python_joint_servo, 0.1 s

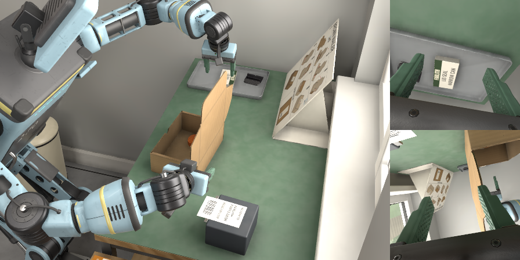R joints 115 29 -69 65 -50 65 -64, 661 -56 159, 2 91 -42, -100 2 -1, 59. L joints 143 63 -100 90 84 -104 -60, 538 484 126, -2 28 -96, -99 -10 -1, 79. Torso joints 283. Base. Camera 980 -960 1046, -27 74 -62, 93 36 2
right.servo_j([2.006, 0.499, -1.200, 1.135, -0.867, 1.131, -1.111])
right.gripper.move(0.059)
left.servo_j([2.499, 1.096, -1.753, 1.563, 1.463, -1.812, -1.050])
left.gripper.move(0.079)
torso.move(0.283)
base.move(0.000, 0.000, 0.000)

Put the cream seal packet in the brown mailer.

right.servo_j([2.005, 0.499, -1.200, 1.134, -0.867, 1.131, -1.112])
left.servo_j([2.487, 1.137, -1.744, 1.450, 1.417, -1.812, -1.156])
left.gripper.move(0.082)
